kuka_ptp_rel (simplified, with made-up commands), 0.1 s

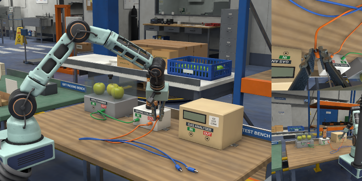R joints 30 34 -10 88 39 57 -93, 569 -253 142, 38 27 -89, -56 83 2, 14. Torso joints 287. Base. Camera -744 -1305 651, 72 65 -22, 67 -74 0

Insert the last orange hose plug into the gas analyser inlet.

PTP_REL {A1 -0.06, A2 1.44, A3 -0.93, A4 -0.98, A5 1.54, A6 -2.87, A7 4.21}
GRIP(0.0)
